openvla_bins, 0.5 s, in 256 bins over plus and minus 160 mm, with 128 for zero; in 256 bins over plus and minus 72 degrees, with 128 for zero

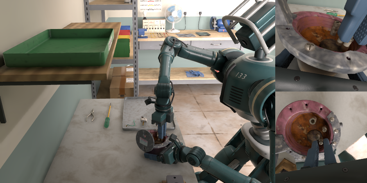R 107 189 1095, 1 92 39, 54 -33 77, 13. L 76 260 1118, -73 3 68, 64 -32 70, 99. Base. Camera 703, -1 -92 -39

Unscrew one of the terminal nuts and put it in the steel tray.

128 128 128 128 128 128 16 128 128 128 128 128 128 206 128 128 128
